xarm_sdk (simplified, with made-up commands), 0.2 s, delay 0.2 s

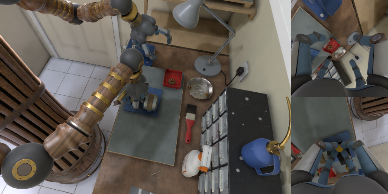R 476 341 135, 0 0 -100, -73 69 0, 18, tips 0 -19 178, 19 0 178, 0 19 178, -19 0 178. L 415 619 240, 36 41 -84, -46 86 22, 119, tips 0 69 179, 69 0 179, 0 -69 179, -70 0 179. Camera 722 25 876, -24 43 -87, 83 55 4
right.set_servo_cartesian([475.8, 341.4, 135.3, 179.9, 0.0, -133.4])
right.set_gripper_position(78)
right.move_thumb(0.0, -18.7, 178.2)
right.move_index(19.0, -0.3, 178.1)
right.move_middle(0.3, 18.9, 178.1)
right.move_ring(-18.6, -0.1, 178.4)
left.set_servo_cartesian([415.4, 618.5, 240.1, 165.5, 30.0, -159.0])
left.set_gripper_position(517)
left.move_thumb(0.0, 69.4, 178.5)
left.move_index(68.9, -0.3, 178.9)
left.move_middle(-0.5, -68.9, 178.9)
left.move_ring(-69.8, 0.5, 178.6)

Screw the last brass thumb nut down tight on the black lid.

right.set_servo_cartesian([475.8, 342.0, 135.2, 180.0, -0.2, -179.4])
right.set_gripper_position(13)
right.move_thumb(0.0, 0.1, 166.3)
right.move_index(-8.0, -0.1, 160.4)
right.move_middle(-1.1, -7.6, 161.1)
right.move_ring(9.4, -1.4, 160.4)
left.set_servo_cartesian([415.2, 618.3, 239.9, 165.5, 30.0, -159.0])
left.set_gripper_position(519)
left.move_thumb(0.0, 69.7, 178.6)
left.move_index(69.3, -0.3, 178.9)
left.move_middle(-0.5, -69.3, 178.9)
left.move_ring(-70.2, 0.5, 178.6)
